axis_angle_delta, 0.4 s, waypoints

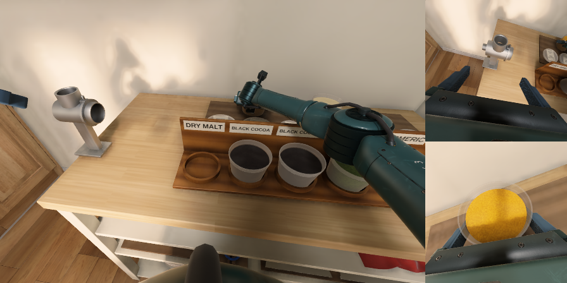R 779 -195 862, 75 -27 -60, -34 -94 1, 110. L 418 382 1091, 70 -10 -71, -14 -99 0, 110. Base. Head -2 41. Camera 113 -3 1248, 75 -3 -66, -4 -100 0

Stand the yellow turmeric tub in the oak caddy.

right position: 0.0 0.0 0.0; rotation: -0.83 -0.55 -0.11 0.1; gripper: 9.0
left position: 0.0 0.0 0.0
base: 0.0 0.0 0.0
